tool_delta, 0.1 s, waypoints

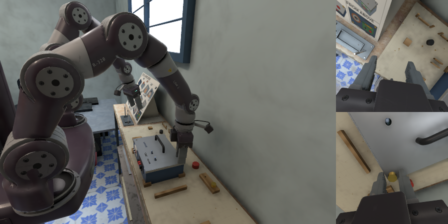R 67 393 520, -1 100 1, -13 -1 99, 28. L -165 329 887, 21 95 23, 73 1 -69, 60. Base. Camera 1336, 2 38 93, 100 -5 0

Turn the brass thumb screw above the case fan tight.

R500500500500500500485 L500500500500500500500 B500500500
